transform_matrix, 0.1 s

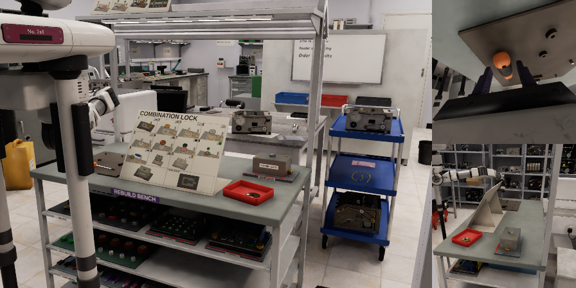R 663 361 42, -1 -50 -86, 100 -2 0, 52. Base. Camera -527 -799 514, 89 38 -25, 40 -92 1
matrix: 0.019 1.000 -0.009 0.663 0.863 -0.021 -0.504 0.361 -0.504 0.002 -0.863 0.042; gripper: 0.052
base: 0.000 0.000 0.000

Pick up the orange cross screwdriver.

matrix: 0.018 1.000 -0.009 0.663 0.864 -0.020 -0.504 0.354 -0.504 0.001 -0.864 0.029
